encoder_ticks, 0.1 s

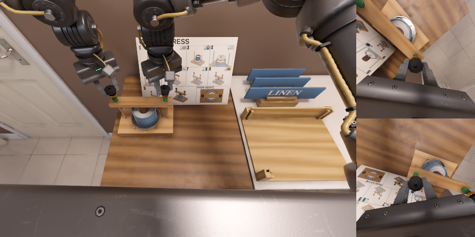R joints 111 -9 -108 85 -71 23 -28, 486 58 227, 0 0 -100, -54 84 0, 34. L joints 121 32 -124 116 -64 16 25, 480 247 227, 0 0 -100, -57 82 0, 34. Torso joints 815. Base. Camera 118 2 636, 52 1 -85, 2 -100 0
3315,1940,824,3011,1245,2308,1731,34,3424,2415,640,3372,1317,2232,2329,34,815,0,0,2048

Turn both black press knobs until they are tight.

3312,1941,828,3009,1239,2305,2091,25,3437,2402,617,3369,1335,2237,1968,25,814,0,0,2048
